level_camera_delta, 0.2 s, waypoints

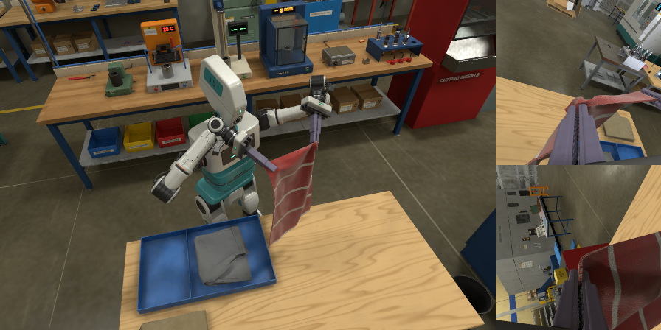R 54 782 763, 77 38 -52, -15 89 42, 3. L 226 780 908, -14 48 -87, -81 -56 -18, 4. Base. Camera 1386, -3 70 71, 100 4 0

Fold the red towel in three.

R500500500500500500497 L500500500500500500502
